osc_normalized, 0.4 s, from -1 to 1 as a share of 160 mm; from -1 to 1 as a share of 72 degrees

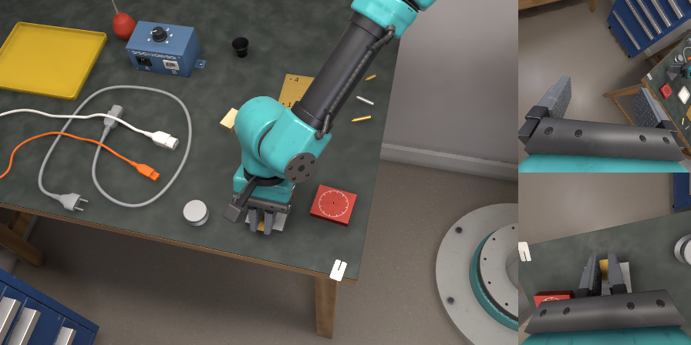R 755 -41 35, 21 38 -90, 87 -49 0, 14. L 407 326 223, 78 7 -62, 26 -94 22, 94. Camera 757 329 857, -2 -49 -87, -97 22 -11

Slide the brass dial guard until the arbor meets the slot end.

[-0.017, -0.037, 0.000, 0.000, 0.000, 0.000, 0.70, 0.000, 0.000, 0.000, 0.000, 0.000, 0.000, -1.00]
